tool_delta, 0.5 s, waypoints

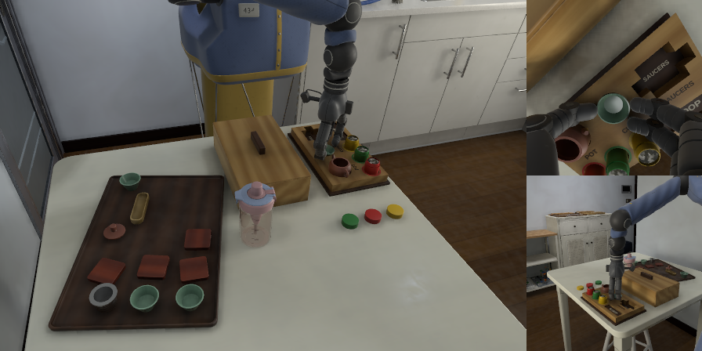R 195 598 878, 1 100 -1, 43 0 90, 43, tips 0 -35 164, 15 31 161, -15 29 161. Camera 636, 2 62 78, 100 -3 0

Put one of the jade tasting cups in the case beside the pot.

R500500502500500500503t500497497i500500500m500500500
